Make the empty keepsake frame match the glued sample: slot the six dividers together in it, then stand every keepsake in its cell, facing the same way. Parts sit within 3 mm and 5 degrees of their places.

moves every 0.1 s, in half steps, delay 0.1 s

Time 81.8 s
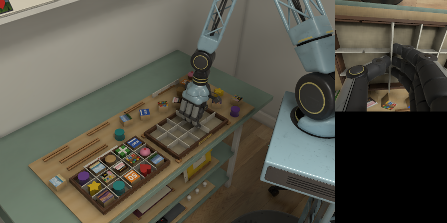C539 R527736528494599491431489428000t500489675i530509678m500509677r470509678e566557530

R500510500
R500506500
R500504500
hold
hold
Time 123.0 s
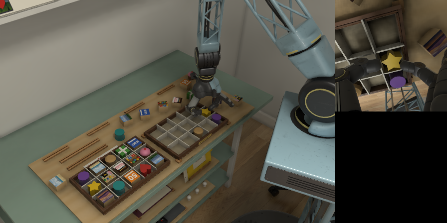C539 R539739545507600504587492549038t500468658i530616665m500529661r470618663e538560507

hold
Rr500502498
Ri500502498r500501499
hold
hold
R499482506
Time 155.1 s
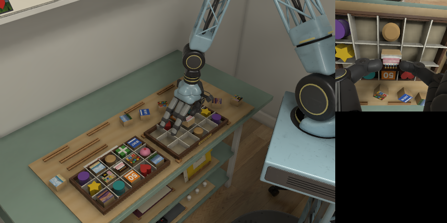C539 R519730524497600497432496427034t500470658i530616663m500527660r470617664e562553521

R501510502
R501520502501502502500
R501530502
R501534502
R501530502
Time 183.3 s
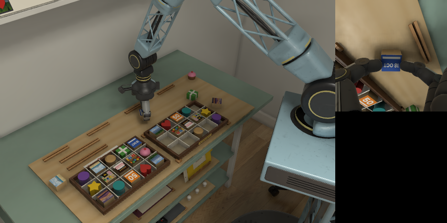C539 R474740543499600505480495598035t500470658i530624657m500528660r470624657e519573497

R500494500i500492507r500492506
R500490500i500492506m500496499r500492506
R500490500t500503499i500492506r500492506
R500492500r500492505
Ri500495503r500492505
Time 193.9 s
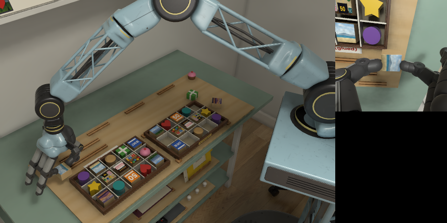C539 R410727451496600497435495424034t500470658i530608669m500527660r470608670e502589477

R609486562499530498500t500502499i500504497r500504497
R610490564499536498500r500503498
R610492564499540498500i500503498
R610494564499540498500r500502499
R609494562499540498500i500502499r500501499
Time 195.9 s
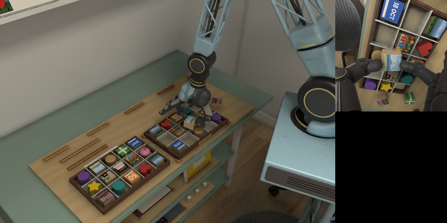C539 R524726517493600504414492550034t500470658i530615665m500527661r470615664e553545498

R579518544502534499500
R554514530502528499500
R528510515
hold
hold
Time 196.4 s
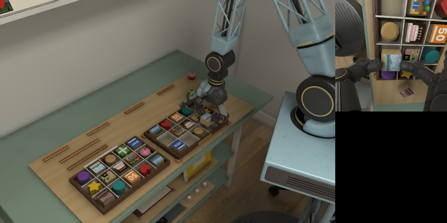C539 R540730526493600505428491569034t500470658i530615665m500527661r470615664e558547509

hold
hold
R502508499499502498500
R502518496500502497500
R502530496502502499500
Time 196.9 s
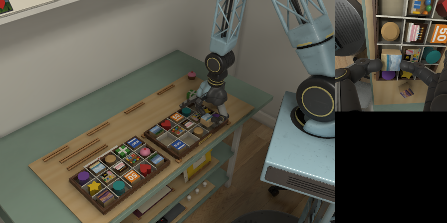C539 R540731525494600505428492569034t500470658i530615665m500527661r470615664e557547509

R500534497
R502528499
R500518500i500501499
R500508500t500501500i500500499m500499500
Rt500499500i500500501m500501500
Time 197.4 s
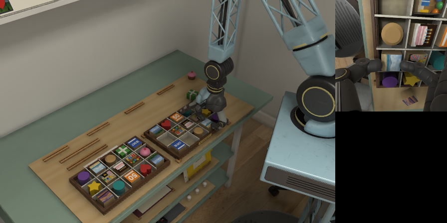C539 R540738525495600506428492569034t500470658i530615665m500527661r470615664e550553512

R500500500
Rt500498500m500502500
Rt500497500i500504497m500503500r500504497
Ri500506495r500506495
Ri500507494m500502499r500507494
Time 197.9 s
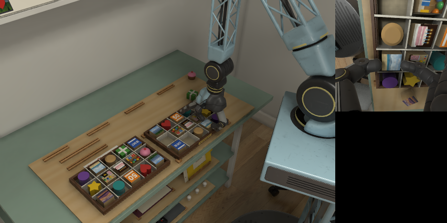C539 R540738525494600506428492569038t500469658i530617664m500530661r470617663e550554512

Ri500506495r500505495
Rr500504497
hold
Ri500501499
hold
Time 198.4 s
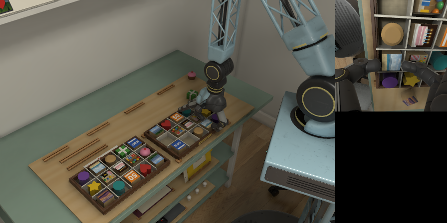C539 R540738525494600506428492569040t500467658i530624657m500531660r470625657e550554512

hold
R499482508
R496464522t500498500m500501500
R488460555498496501500
R480470591497492500500
R474482618496490498500
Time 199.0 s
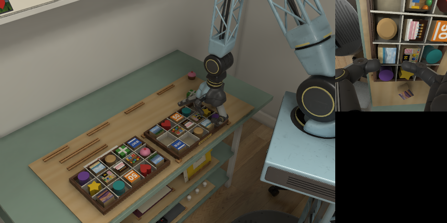C539 R539732530494600506428492569042t500466658i530625657m500532660r470624657e556550512

R472490622499488498500
R472498622499486498500
R472504622499486498500
R473510620497486500500
R475514612498486501500
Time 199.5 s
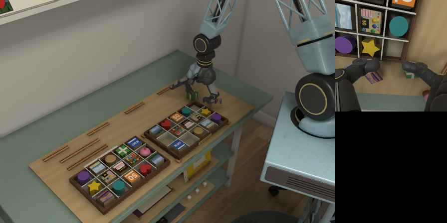C539 R532730561496600503420495560043t500466658i530625657m500532660r470624657e567555526

R481516590500488500500
R487518561502490499500
R491510529
R497504510
hold
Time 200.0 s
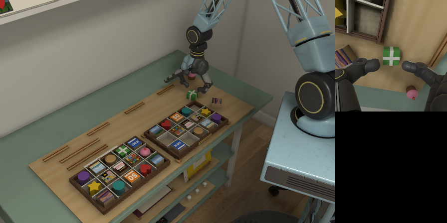C539 R528734581497600501415497552043t500466658i530625657m500532660r470624657e570564538

hold
R499512498501500502500
R499524498
R499532498
R500526500
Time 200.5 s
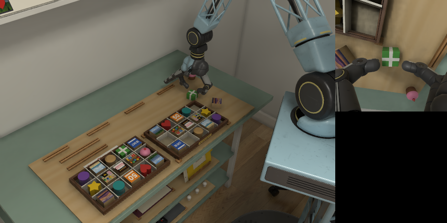C539 R528736581496600502415495552043t500466658i530625657m500532660r470624657e569566539

R500516500
hold
hold
R502500499t500503500m500498500
Rt500507500m500495500
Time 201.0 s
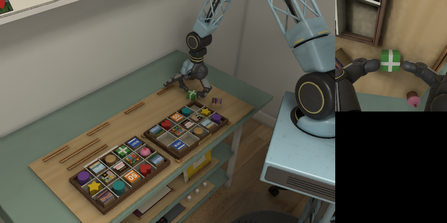C539 R527740581496600502415495552043t500466658i530625657m500532660r470624657e567568541

Rm500492500
Rm500495500
Rt500499500m500499500
Rt500500499i500497502m500497498r500499501
R500500500t500501499i500493506m500496498r500495505
R500498500t500503499i500493506m500495498r500492507
R500494500i500492506r500492507
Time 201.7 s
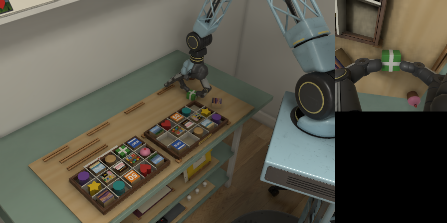C539 R528740581496600502415495552033t500470658i530622659m500527659r470623658e567568541

R500492500i500492506r500493506
R500490500i500492506
R500492500t500503499i500492505
Ri500492505r500499501
hold
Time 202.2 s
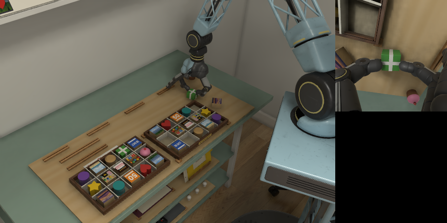C539 R528738581496600502415495552032t500471658i530610668m500526659r470612667e568567540

Ri500495503m500496499
R500496500
R500478500t500502499i500499500m500497500r500501499
R500458493i500503498r500502498
R497448458501504502500i500506497m500498499r500503498
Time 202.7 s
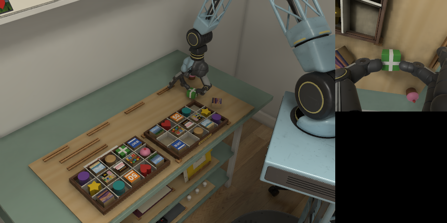C539 R528735581496600502415495552032t500471658i530603672m500526660r470612667e569566539

R491452420501506502500i500507496m500498499r500501499
R489464392500506500500t500501499i500505497
R487476383500508500500i500504497r500501499
R488486381500510500500i500504497r500500499
R487492379500510500500
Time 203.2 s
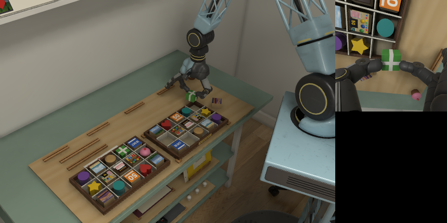C539 R525726558495600504418494557032t500471658i530611667m500526660r470614665e566553524

R489496379500508500500i500503498
R488500381500508500500r500501499
R490502387500508500500r500502499
R489504392498508501500t500501500
R490508397498508501500
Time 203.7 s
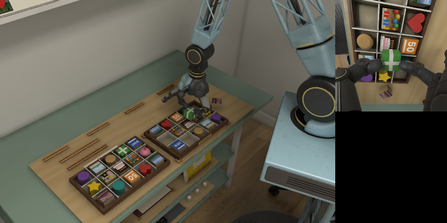C539 R522725530494600505423492563032t500471658i530615665m500526660r470614665e555546505

R491512398500508500500
R490516408500508500500
R493518429500506500500
R497514458500504500500
R499506481
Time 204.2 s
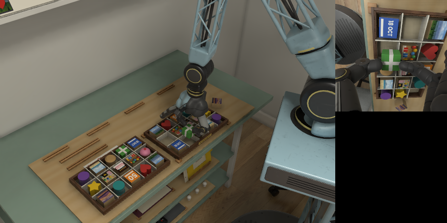C539 R519729505494600505428492569032t500471658i530615665m500526660r470615664e544546489

hold
hold
hold
R500510500
R500522500
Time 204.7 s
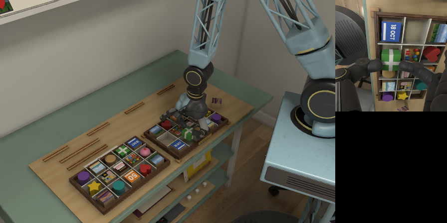C539 R519730504494600505428492569032t500471658i530615665m500526660r470615664e542547487

R500532500
R500534500
R502530499
R500520500i500501500
R500510500m500499500
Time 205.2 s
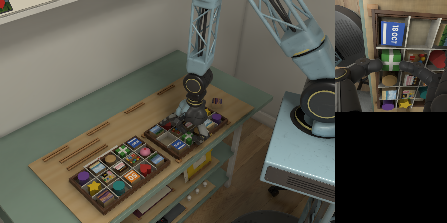C539 R519737503494600505428492569032t500471658i530615665m500526660r470615664e536553491

Rt500499500i500499500m500501500
Ri500500499
Rt500498500i500500499m500502500
Rt500497500i500505497m500504500r500504497
Ri500506495r500506495
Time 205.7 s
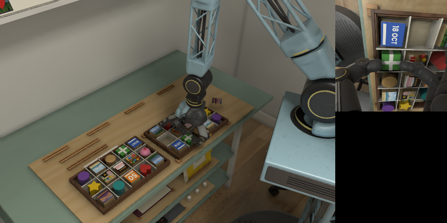C539 R519738503494600505428492569034t500470658i530616664m500527660r470615664e535554491

Ri500506495r500507494
Ri500505496r500506495
Ri500504497
hold
hold
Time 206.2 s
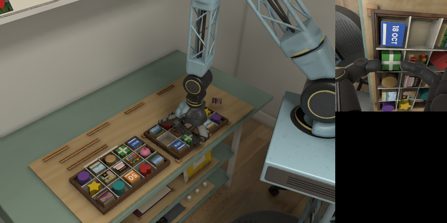C539 R519738503494600505428492569039t500468658i530625657m500530660r470624657e535554491

R506482508i500501499
R512464521500502500500t500499500m500501500
R530460552500512500500t500497500m500503500
R548472584499526498500
R556484605497538500500
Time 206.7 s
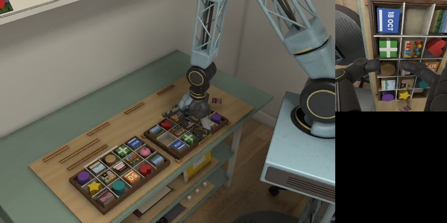C539 R524732511494600506432492573042t500466658i530623659m500532660r470624657e542550493

R560488610497546500500
R561492609499550498500
R560498610499550498500
R562504610499550498500
R564506612499550498500
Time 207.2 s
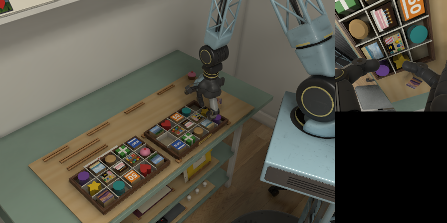C539 R539730539497600505468494594045t500465658i530623659m500533660r470624657e557548510

R560510607499548498500
R555514601500546500500
R544516582500542500500
R531514557500534500500
R515508528502520499500
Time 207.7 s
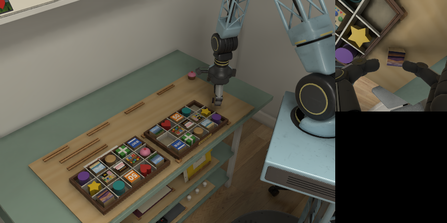C539 R553733564500600504508496600045t500465658i530623659m500533660r470624657e566554525

R506504508502506499500
R500500500
hold
R500502500
R497512500
R497524500
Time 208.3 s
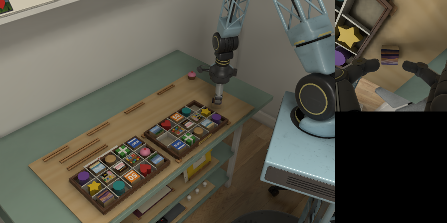C539 R555734566500600504514496599045t500465658i530623659m500533660r470624657e566556527

R497530500
R499528498
R499516498
hold
R500500500
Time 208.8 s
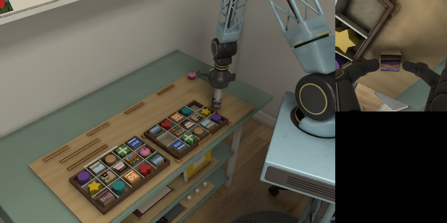C539 R554740566500600504513496599045t500465658i530623659m500533660r470624657e564560531

Rm500498500
Rt500503500m500494500
Rt500507500m500491500
Rm500495500
Rt500505500m500495500
Rt500500499m500497499
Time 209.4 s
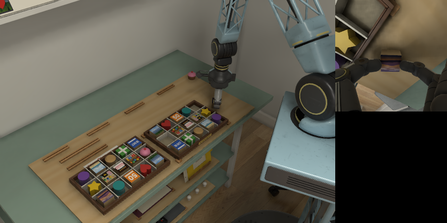C539 R554740566500600504513496599035t500469658i530623659m500528661r470624657e564560531

Rt500501499i500498501m500494497r500494505
Ri500495504r500493506
Rt500503499i500494505m500495498r500492506
R500498500i500496503r500492506
R500496500i500498501r500492506
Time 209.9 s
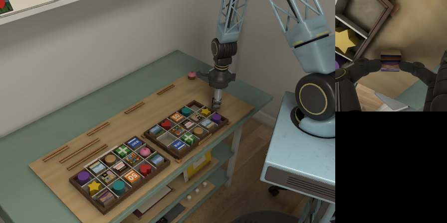C539 R554740566500600504513496599034t500469658i530614666m500526660r470617663e564560531

R500492500r500492505
R500488500i500501499r500492505
Rr500492505
hold
hold
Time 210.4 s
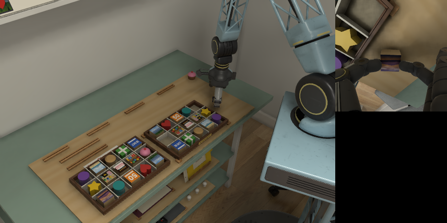C539 R554738566500600504513496599034t500469658i530608670m500526660r470605671e565559530

R500494500
R500486500t500502499i500505496m500497499r500501499
R500478500i500507495r500503498
R499472498500498500500m500498500r500505497
R496470498500482500500i500508494r500506497
